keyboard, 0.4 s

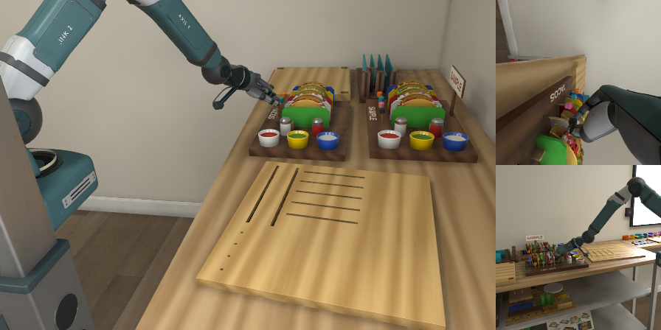R 57 403 1167, 76 65 3, 5 -11 99, 3, tips 15 36 124, 15 65 125, 7 44 70. Base. Camera 495, -3 46 89, 100 6 0

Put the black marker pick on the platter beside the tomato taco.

> f8 j1 x3
